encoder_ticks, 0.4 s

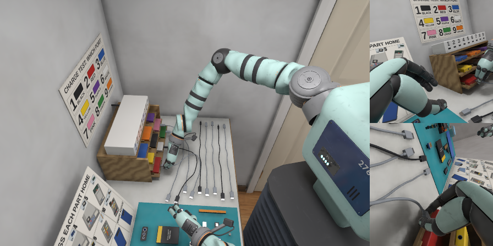R joints 64 71 -110 88 41 14 -6, 473 -347 46, 43 -12 -90, 30 95 2, 2, tips 13 29 104, 13 48 105, 5 38 53. L joints 44 28 -66 91 12 -13 80, 449 -99 142, 3 -72 -69, -78 42 -47, 26, tips 13 -20 104, 18 -58 105, 4 -58 105. Torso joints 325. Base. Camera 505 225 875, -14 -69 -71, -98 19 0
2776,2857,793,3045,2512,2204,1982,2,13,29,104,13,48,105,5,38,53,2549,2363,1293,3085,2182,1896,2954,26,13,-20,104,18,-58,105,4,-58,105,325,0,0,2048

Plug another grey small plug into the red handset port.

2789,2846,777,3027,2505,2217,1994,0,16,50,95,17,27,95,5,38,53,2550,2362,1292,3083,2183,1897,2954,26,13,-20,104,18,-59,105,4,-58,105,325,0,0,2048
